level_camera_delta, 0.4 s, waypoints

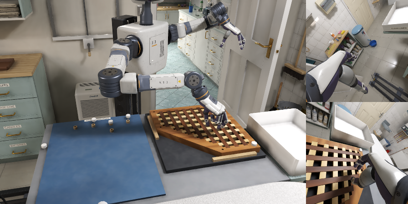R 261 596 902, 1 100 -1, 94 -1 -35, 32, tips 15 23 125, 24 70 125, 7 70 125, -10 40 66, -21 39 59. L 464 421 1464, 0 100 0, -95 0 31, 96, tips 15 12 123, 21 -106 124, 4 -106 125, -13 -107 122, -28 -104 102. Base. Camera 700, 0 48 88, 100 -1 0

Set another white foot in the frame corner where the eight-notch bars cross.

R368501565501446501501t500500500m500500500r500500500l500500500 L500501500500500500500 B500500500
